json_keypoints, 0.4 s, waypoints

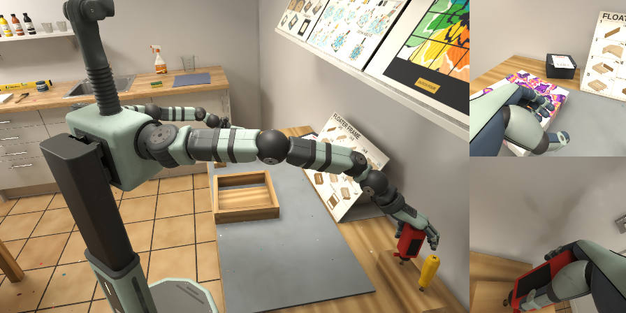R 326 -852 171, 2 -16 -99, 9 -98 16, 67, tips 13 3 107, 18 80 107, 4 85 106, -11 87 102. L 634 -110 122, -19 -77 -61, -98 17 9, 34, tips 13 -16 104, 17 -63 106, 3 -62 105, -11 -64 102. Base. Camera -398 -810 816, 68 52 -53, 57 -82 -7
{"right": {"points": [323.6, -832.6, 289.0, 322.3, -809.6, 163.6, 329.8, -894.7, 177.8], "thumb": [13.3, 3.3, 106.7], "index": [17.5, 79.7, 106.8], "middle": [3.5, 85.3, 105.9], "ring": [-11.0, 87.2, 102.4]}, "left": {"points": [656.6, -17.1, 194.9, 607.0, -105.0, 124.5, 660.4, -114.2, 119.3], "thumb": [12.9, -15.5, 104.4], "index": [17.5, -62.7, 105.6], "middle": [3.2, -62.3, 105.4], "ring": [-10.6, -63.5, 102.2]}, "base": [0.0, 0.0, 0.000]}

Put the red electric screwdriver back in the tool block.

{"right": {"points": [323.9, -833.1, 289.0, 322.6, -810.5, 163.6, 330.0, -894.6, 177.6], "thumb": [12.5, 1.4, 105.7], "index": [17.5, 80.1, 106.3], "middle": [3.5, 82.6, 106.2], "ring": [-10.0, 86.2, 102.4]}, "left": {"points": [656.7, -17.5, 194.8, 607.2, -105.4, 124.4, 660.4, -114.5, 119.2], "thumb": [13.1, -15.6, 103.9], "index": [17.4, -62.6, 105.6]}}
